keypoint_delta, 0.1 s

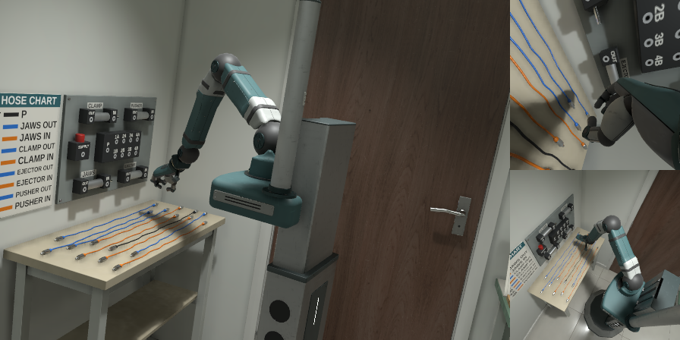R -285 482 1965, 11 87 48, -93 -7 36, 11, tips 17 29 106, 18 66 108, 6 44 74. Base. Camera 602, 3 18 98, 99 -15 0

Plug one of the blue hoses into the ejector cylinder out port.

R469539511501496511491495510t500500500i500500500m500500501 B500500500
